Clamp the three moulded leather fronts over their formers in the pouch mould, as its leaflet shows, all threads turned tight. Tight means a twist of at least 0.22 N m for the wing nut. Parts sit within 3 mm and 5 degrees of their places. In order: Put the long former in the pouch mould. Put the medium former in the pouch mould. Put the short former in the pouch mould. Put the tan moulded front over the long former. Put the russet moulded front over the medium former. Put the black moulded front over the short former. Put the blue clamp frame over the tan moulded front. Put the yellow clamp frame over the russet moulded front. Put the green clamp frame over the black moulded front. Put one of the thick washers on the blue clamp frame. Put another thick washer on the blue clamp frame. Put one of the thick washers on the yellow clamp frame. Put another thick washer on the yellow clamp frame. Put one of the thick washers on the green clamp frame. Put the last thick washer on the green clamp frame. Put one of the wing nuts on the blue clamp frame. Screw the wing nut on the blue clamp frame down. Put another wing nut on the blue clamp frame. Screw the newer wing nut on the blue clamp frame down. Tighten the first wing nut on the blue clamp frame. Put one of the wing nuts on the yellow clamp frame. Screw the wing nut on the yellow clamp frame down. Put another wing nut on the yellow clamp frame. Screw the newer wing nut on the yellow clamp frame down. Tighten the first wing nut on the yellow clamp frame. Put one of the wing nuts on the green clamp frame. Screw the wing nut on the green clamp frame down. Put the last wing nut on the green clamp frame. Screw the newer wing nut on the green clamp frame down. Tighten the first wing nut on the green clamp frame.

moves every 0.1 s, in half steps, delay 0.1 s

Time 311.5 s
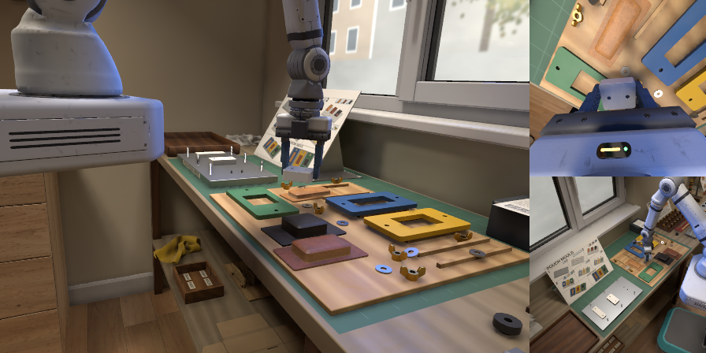C514 R521552444500600500593500464059e492406433

R439500595500466500500
R439500595502466501500
R439498595502466501500
R442498594502464501500
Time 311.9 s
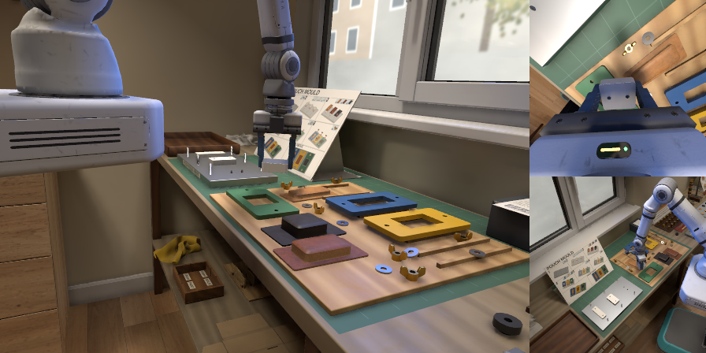C514 R507552466500600499600500492059e483406447

R441500593500464500500
R439500595500466500500
R439500595502466501500
R441506593502466501500
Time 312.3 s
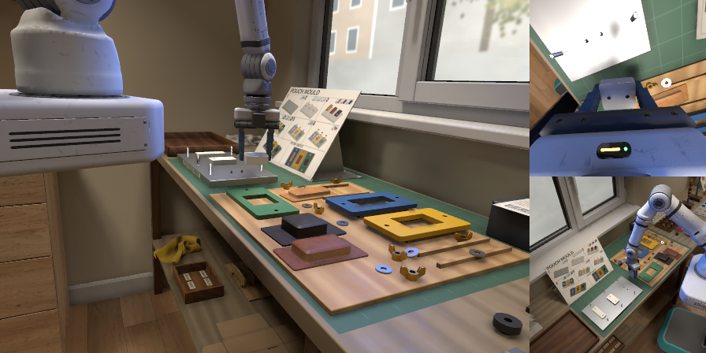C514 R495552486500600499598500517059e472408459

R444514588502466501500
R461532563500474500500
R479542534502486501500
R494532511502494501500
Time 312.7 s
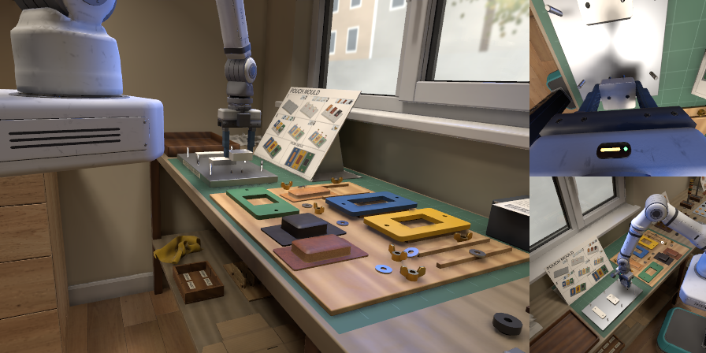C514 R484556504500600499592501540059e464413469

hold
hold
hold
hold
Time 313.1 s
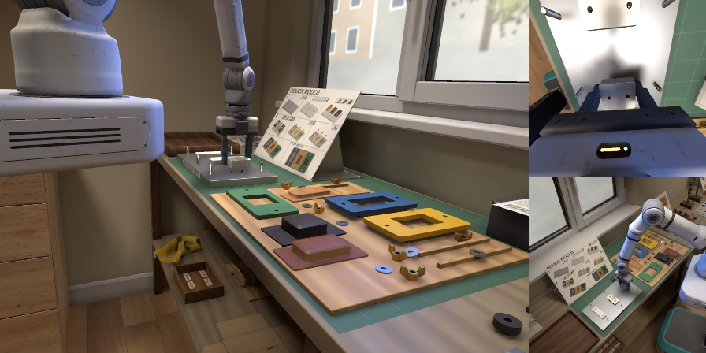C514 R483560505499600500591501542059e464416471

R500506500
R497514500
R497520500
R500518500
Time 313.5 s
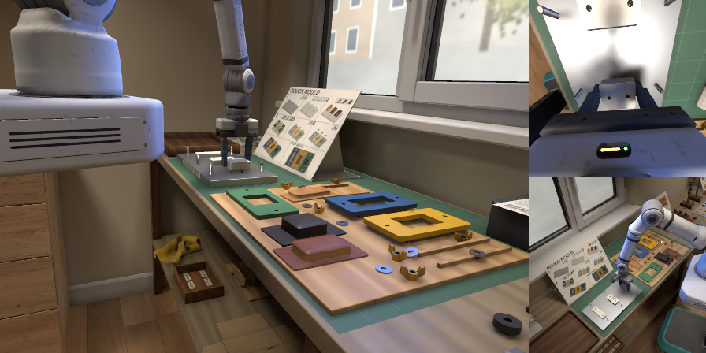C514 R483562505499600500591501542059e465418472

R501516498
R500512500
R500506500
hold
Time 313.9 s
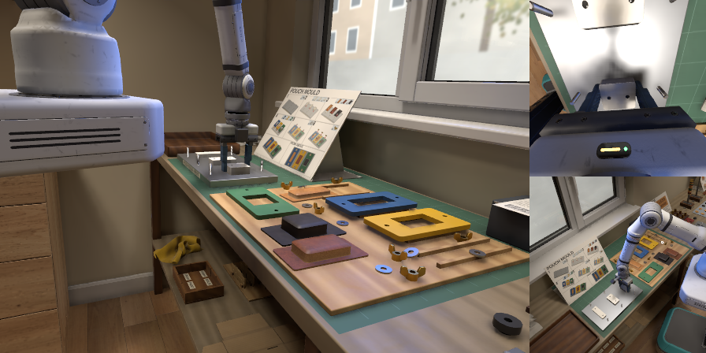C514 R483565505499600500591501542059e465420474

hold
R500500500500500500512
hold
hold
hold
